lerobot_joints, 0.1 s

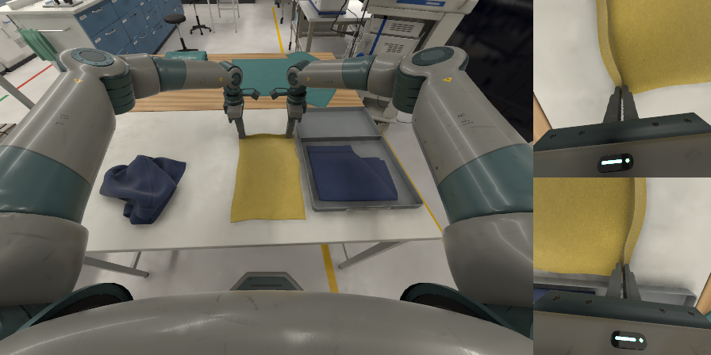R joints 94 15 -114 65 -75 69 -44, 748 -99 842, 2 4 -100, 100 0 2, 5. L joints 94 17 -113 66 -76 69 -44, 745 109 842, 2 -5 -100, -100 1 -2, 6. Torso joints 669. Base. Head 0 54. Camera 131 0 1383, 58 0 -82, 0 -100 0
{"right_j1.pos": 94.4, "right_j2.pos": 15.1, "right_j3.pos": -113.7, "right_j4.pos": 64.6, "right_j5.pos": -75.2, "right_j6.pos": 68.8, "right_j7.pos": -43.8, "right_grip.pos": 4, "left_j1.pos": 94.2, "left_j2.pos": 16.9, "left_j3.pos": -112.9, "left_j4.pos": 66.3, "left_j5.pos": -76.0, "left_j6.pos": 68.7, "left_j7.pos": -44.4, "left_grip.pos": 4, "t1.pos": 669.1, "forward.pos": 0.0, "left.pos": 0.0, "turn_left.pos": 0.0, "pan.pos": 0.0, "tilt.pos": 54.5}

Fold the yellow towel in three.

{"right_j1.pos": 98.0, "right_j2.pos": 18.1, "right_j3.pos": -114.7, "right_j4.pos": 73.8, "right_j5.pos": -78.8, "right_j6.pos": 65.9, "right_j7.pos": -37.2, "right_grip.pos": 5, "left_j1.pos": 97.5, "left_j2.pos": 19.5, "left_j3.pos": -113.6, "left_j4.pos": 74.3, "left_j5.pos": -79.0, "left_j6.pos": 66.4, "left_j7.pos": -38.7, "left_grip.pos": 5, "t1.pos": 669.3, "forward.pos": 0.1, "left.pos": 0.2, "turn_left.pos": 0.0, "pan.pos": 0.0, "tilt.pos": 54.5}
